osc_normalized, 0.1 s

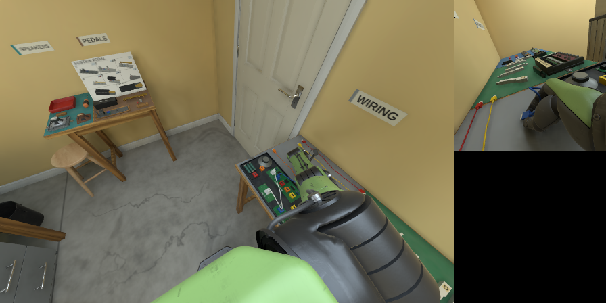R 182 -635 15, -37 -65 -67, -87 50 -1, 3, tips 13 34 125, 16 59 127, 7 45 62, -10 43 56. Base. Head -29 52. Camera 116 -37 738, 55 -30 -78, -48 -88 0

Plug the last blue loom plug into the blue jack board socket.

[-0.003, -0.004, -0.006, 0.010, -0.007, -0.006, 1.00, -0.004, -0.037, 0.006, -0.008, 0.037, 0.011, 0.000, 0.003, 0.010, 0.000, -0.001, 0.009, 0.000, 0.000, 0.000, 0.000, 0.000]
